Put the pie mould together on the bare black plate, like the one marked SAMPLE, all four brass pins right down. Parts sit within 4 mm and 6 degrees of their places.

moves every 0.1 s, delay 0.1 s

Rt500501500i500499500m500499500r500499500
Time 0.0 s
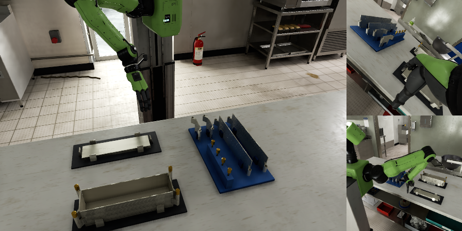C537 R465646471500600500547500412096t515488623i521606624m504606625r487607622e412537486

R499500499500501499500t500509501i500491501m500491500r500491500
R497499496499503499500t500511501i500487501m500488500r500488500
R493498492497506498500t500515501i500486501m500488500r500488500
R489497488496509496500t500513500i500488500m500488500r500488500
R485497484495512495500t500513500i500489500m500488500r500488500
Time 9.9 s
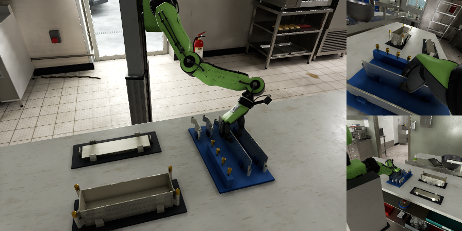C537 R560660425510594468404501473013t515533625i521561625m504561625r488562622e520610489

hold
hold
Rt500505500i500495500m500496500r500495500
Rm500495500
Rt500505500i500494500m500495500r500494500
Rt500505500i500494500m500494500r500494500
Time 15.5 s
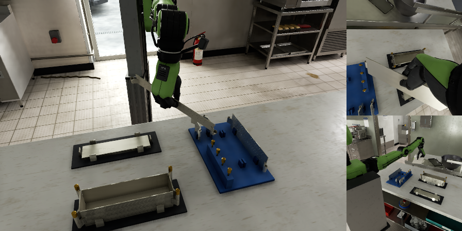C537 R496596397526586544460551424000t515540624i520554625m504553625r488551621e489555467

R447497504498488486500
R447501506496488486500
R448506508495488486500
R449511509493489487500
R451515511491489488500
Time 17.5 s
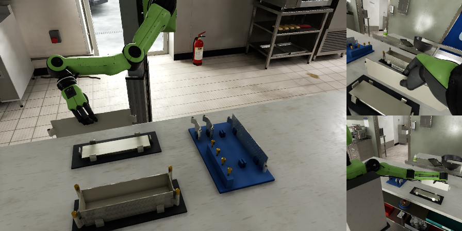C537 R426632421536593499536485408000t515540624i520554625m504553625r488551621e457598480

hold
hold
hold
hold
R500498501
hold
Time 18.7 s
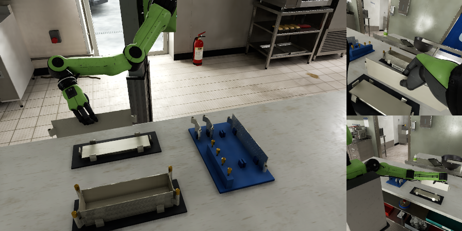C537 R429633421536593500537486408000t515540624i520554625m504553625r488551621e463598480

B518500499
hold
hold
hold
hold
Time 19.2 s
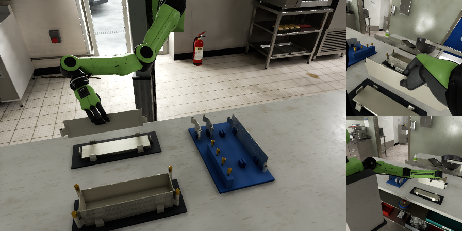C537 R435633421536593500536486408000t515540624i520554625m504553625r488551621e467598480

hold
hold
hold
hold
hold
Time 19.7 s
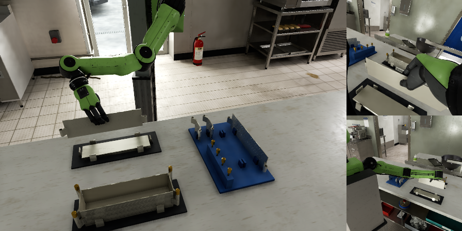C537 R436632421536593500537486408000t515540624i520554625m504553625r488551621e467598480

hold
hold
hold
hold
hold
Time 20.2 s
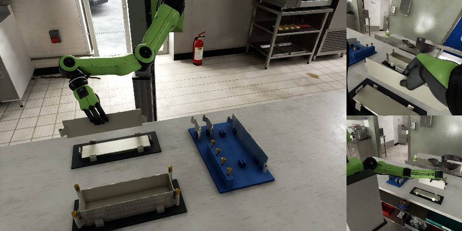C537 R436632421536593500537486408000t515540624i520554625m504553625r488551621e467598480

hold
R503504501
R504510501499499499500e502504502
R507519502499499498500
R509526502499499498500
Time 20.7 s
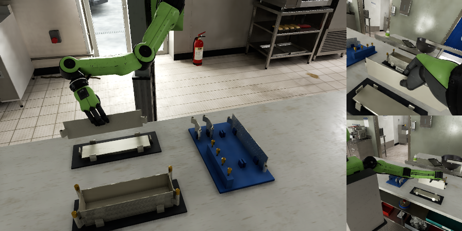C537 R437636421537593499537485408000t515540624i520554625m504553625r488551621e468600481

R508526501
R506527503500500499500
R505524504500501499500
R504520503500501499500
R503515502t499516494i500487495r500499499
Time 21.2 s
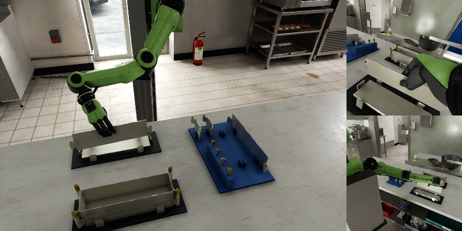C537 R441650422539592499537483409000t515540624i520554625m504553625r488551621e470605483

R501510501501501500500
R500504500
Rt500517493i499489495m500496498
hold
hold
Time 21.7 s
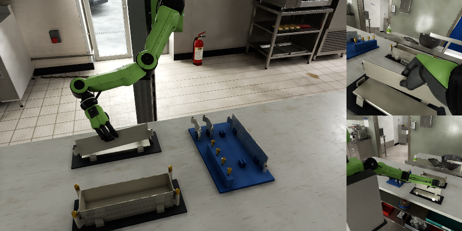C537 R441654423539592499536484408000t515540624i522552625m504553625r487552621e470606484

Ri498490496
hold
hold
R500499501500501500500
R499499501500502500500
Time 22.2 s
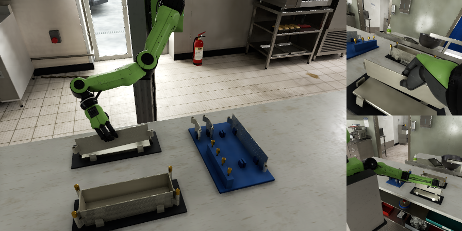C537 R441654423539592499536484408000t515540624i521553626m504553625r487552621e470606483

R499500501500502499500
R500500501500502499500
R500500502499502499500
R499500501499502500500i499488495
R499502500500502500500
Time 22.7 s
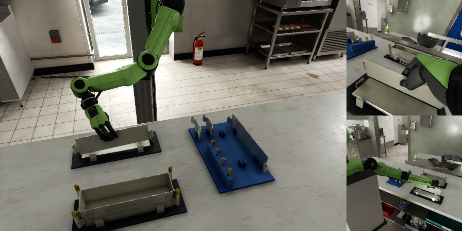C537 R441654423540591497532483407000t515540624i521553626m504553625r487552621e471607484

R500505500501501500500
R501506499
R501504497
R501502496500500501500
R501501496
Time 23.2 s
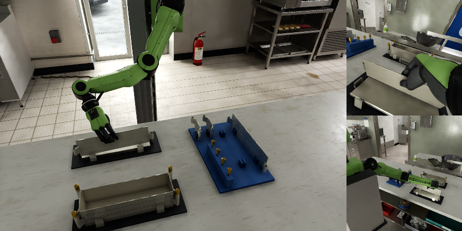C537 R442656422540592498531484406000t515540624i522553625m504553625r487552621e471607484

R501502497499501501500
R501503498
R501505499
R501506500501500501500
R500507500
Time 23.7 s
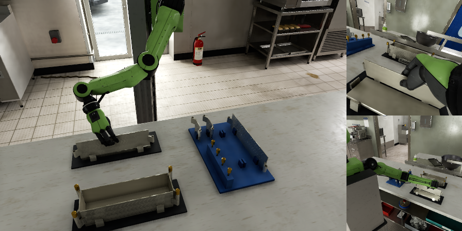C537 R442659420539592497530484406000t515540624i522553625m504553625r487552621e471608484

R499506500501500501500
R500505500501500500500
R500504500501500500500
R500502500
hold
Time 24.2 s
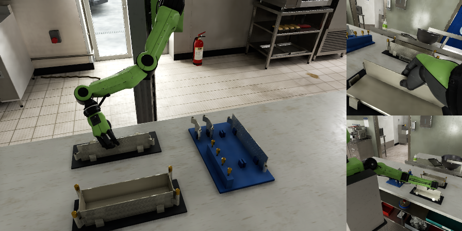C537 R442662420538593499530487406000t515540624i522553625m504553625r487552621e469608485

R500499501500500500500
hold
hold
hold
R500500500t500509497i499494498m500498499r500499500
Rt501500500i500499500m500499500r500499500
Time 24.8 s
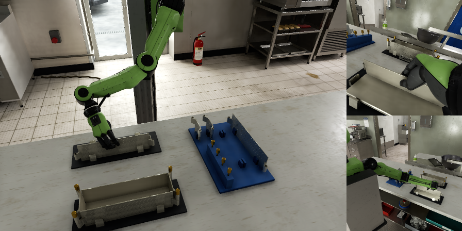C537 R442662420538593499530487406000t515540624i522553625m504553625r487552621e469608485

R500499501t500498500i500502500m500502500r500502500
Rt500497500i500503500m500503500r500503500
Rt500497500i500504500m500504500r500505500
Rt500493500i500508500m500508500r500509500
Rt500493500i500509500m500509500r500509500
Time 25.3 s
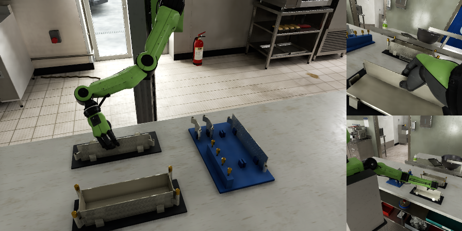C537 R442662420538593499530487406006t515536624i522557626m504556625r487556621e469608485

Rt500494500r500508500
hold
Ri499501500
R500499500
hold
R500496500
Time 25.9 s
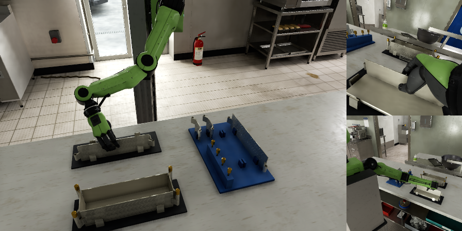C537 R442662420538593499530487406021t515529624i521565626m504565625r487565621e469608485

R500492500500500499500
R500487500500500498500
R500483501500499498500
R499477501500499498500
R499470500500498498500
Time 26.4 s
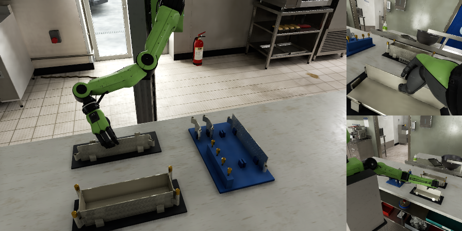C537 R442656420540592499531486406021t515529624i521565626m504565625r487565621e470606483

R497469501498495500500
R495476502496491505500
R494486503494488509500
R493494502492487510500
R493499502492487511500
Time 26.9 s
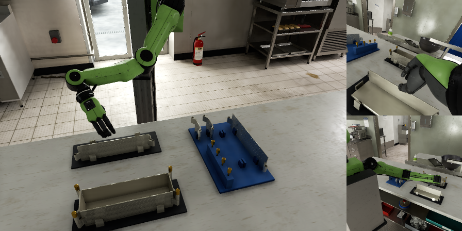C537 R439644421533594498545482412021t515529624i521565626m504565625r487565621e468601481

R492500502492488511500
R492500502492488511500
R492499501492488511500
R492499501492487511500
R492500501492487511500
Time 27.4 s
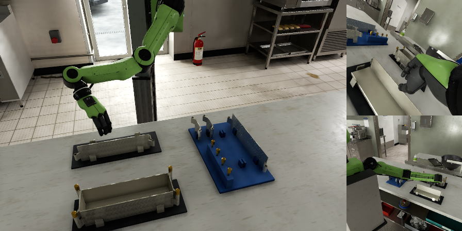C537 R434644421515598489567481428021t515529624i521565626m504565625r487565621e466601482

R492500501492487510500
R492499500492487510500
R493499500492487510500
R493500500492487510500
R493501500492487510500
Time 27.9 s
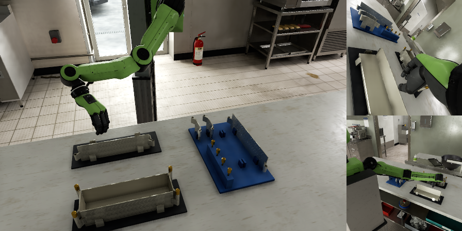C537 R430644421501597475585487450021t515529624i521565626m504565625r487565621e464600482

R494500500492488509500
R495500500493489508500
R496500500495491507500
R497500501496493505500
R498500501497496503500
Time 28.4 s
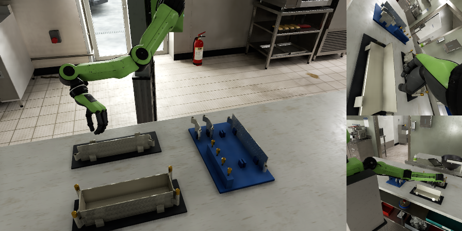C537 R426644420493593463595495469021t515529624i521565626m504565625r487565621e463600483

R499500500499498502500
hold
R500499500500500500500
hold
hold
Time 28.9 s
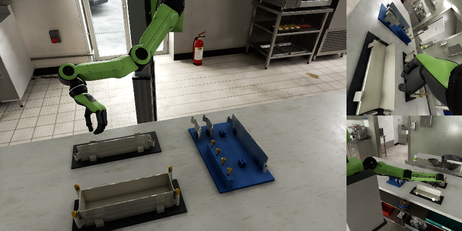C537 R426644420492592461596497472021t515529624i521565626m504565625r487565621e463600483

R500500501 B502500503
B508500513
B516500527
R504499499 B524501541
B532502554
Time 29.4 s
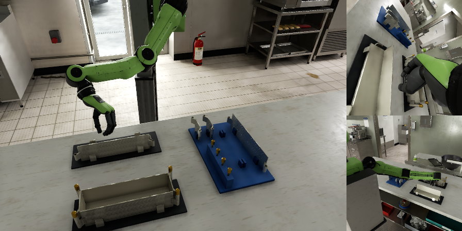C537 R444644416495592460598496479021t515529624i521565626m504565625r487565621e477600482

R504499500 B538502563
B542503569
R501499501 B544503574
B545503575
B544503573
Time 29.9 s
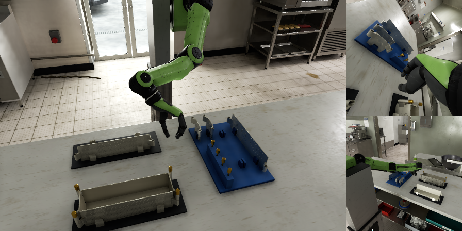C537 R514644415505592461600496505021t515529624i521565626m504565625r487565621e528600487

B542503570
B538502562
B532502551
B525501541
R497500500 B517501528
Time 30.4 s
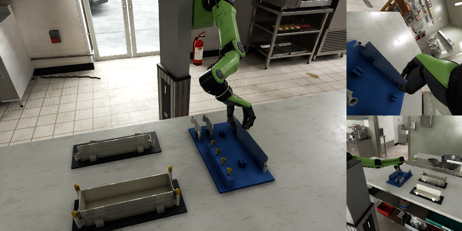C537 R571644429514592462596497526021t515529624i521565626m504565625r487565621e569600501

B508501513
R496500500
hold
R498500500
hold
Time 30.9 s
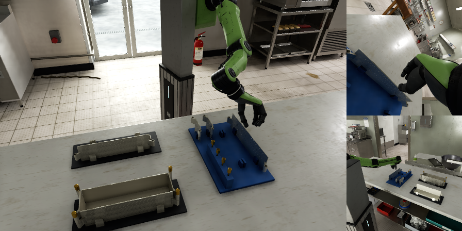C537 R575644430515592463596496528021t515529624i521565626m504565625r487565621e572600503

hold
hold
hold
B500500500
hold
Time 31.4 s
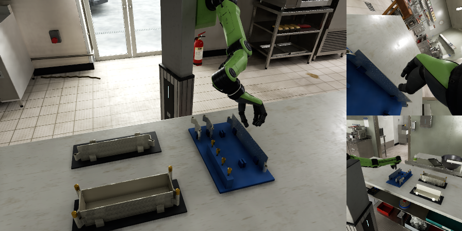C537 R576644430514592463596496528021t515529624i521565626m504565625r487565621e573600503

hold
R500504500t500502500i500498500m500499500r500496500
R499510500501500501500t501509498i500494498m501498499
R498518501501501501500t500503500i500497500m500499500
R499522500500501501500t501509497i500495498m500497499
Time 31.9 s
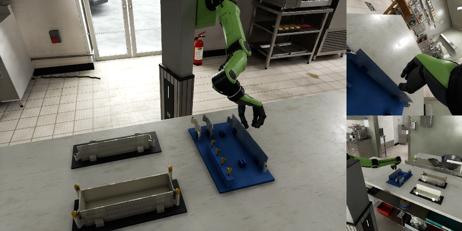C537 R575648431513592463596497528012t515534623i521561625m504563625r487562621e571601504

R500522500t500499500i500501500m500500501
R500519501499500501500t500507498i500496499m500498499
R499517501498500501500t499497501i500502501m500501500
R499515500t500505499i500497499m500498499
R500512500499501501500t501511496i500493498m500496499
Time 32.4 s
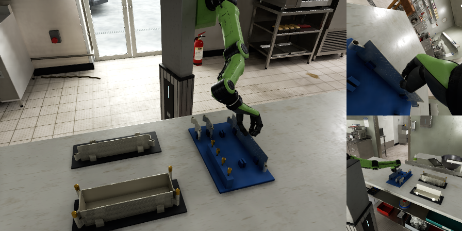C537 R575658431511592462596499527009t515537623i521559625m504562624r487561621e570604505

R500508500499501500500
R500504500t499491503i500504502m500501501
Rt500487504i500506502
Rt500486504
Rt500495501i500502500
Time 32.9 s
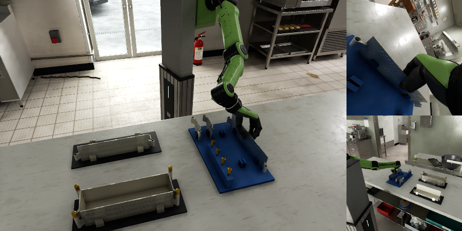C537 R575661431511591461596500526015t515531625i521562626m504561625r487561621e570605506

Rt500506500i500495500m500496500r500496500
Rr500495500
Rt500507500i500494500m500495500
Rt500506499i500494499m500495500r500495500
Rt500505500i500494500m500495500r500495500
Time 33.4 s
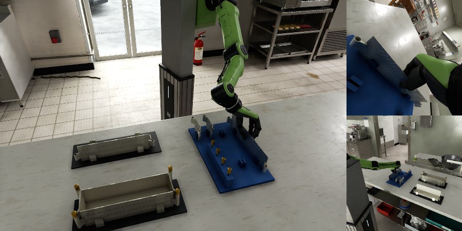C537 R575661431511591461596500526003t515538625i521556626m504556625r487556621e570605506

Rt500505500i500498500m500495500r500495500
Rt500503499i500498499m500499500r500495500
Rt501511495i499494496m500498498r501498499
Rt502518492i499490495m501496497r501496498
R499500500500500500500t502520491i499489495m501495497r501495498
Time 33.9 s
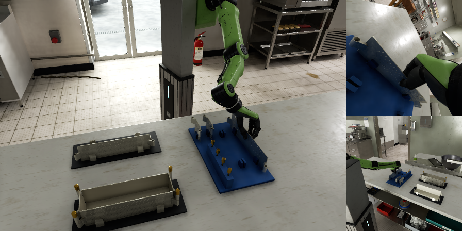C537 R575661431511591461596500527000t515540624i521554625m504554625r487553622e570605506

Rt502519492r501496498
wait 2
Ri500490496
R499498501
hold
R499497501
R499493501
R499490501500500499500
